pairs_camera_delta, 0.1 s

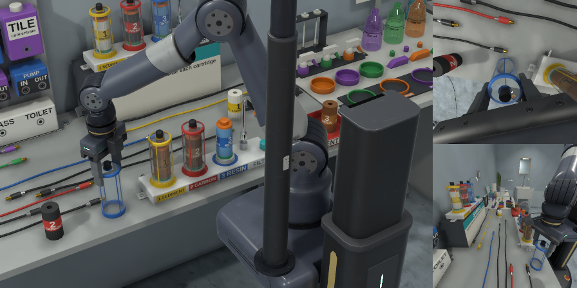R -255 69 1699, 2 82 58, 53 -50 69, 56. Base. Camera 1949, -2 -82 -58

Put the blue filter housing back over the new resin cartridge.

position x=+0 y=-3 z=-3 rotation rx=+0.0 ry=+0.0 rz=-0.1 grip=-9 | base forward=+0 left=+0 turn_left=+0.0
